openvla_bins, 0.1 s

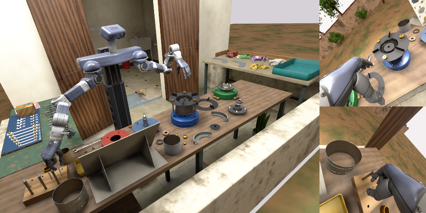R -528 308 929, 9 88 47, -39 46 -80, 10, tips 16 29 125, 15 64 126, 6 44 74, -10 40 66, -22 39 60. L 183 -252 1484, 9 88 47, -52 -36 77, 96, tips 15 12 123, 21 -106 124, 4 -106 125, -13 -107 122, -28 -104 102. Base. Camera 782, -9 -88 -47

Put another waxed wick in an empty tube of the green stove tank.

124 130 133 128 128 128 28 128 128 128 128 128 128 128 128 128 128 128 128 128 128 128 128 128 128 128 128 128 255 128 128 128 128 128 128 128 128 128 128 128 128 128 128 128 128 128 128
